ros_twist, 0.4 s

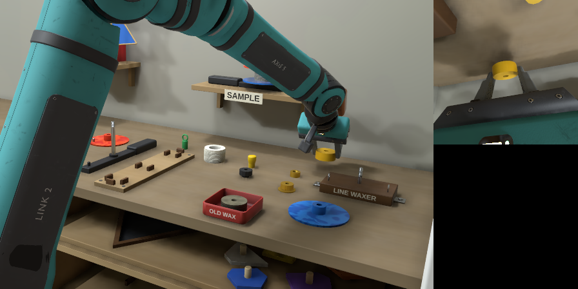R 934 62 44, 61 24 -75, -37 93 0, 48. Camera -42 -544 370, 67 69 -28, 72 -69 4

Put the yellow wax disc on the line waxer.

twist: {linear: {x: -0.101, y: -0.159, z: 0.114}, angular: {x: -0.01, y: -0.01, z: -0.53}}
gripper: {position: 0.040}
